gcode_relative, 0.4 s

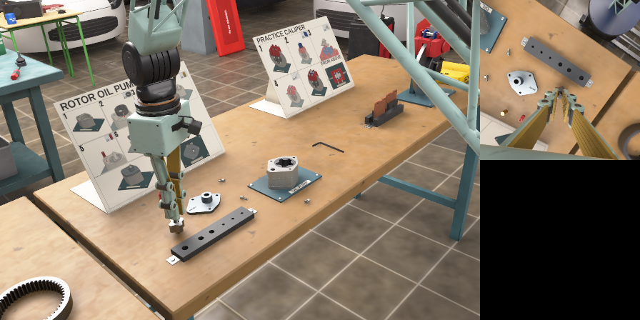R 813 -75 71, 0 0 -100, -43 90 0, 12. Base. Camera 60 378 644, 66 -58 -47, -68 -73 -6

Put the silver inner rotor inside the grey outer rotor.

G91 G1 X-3.9 Y-38.3 Z28.6 A0.0 B0.0 C0.0 S0.2
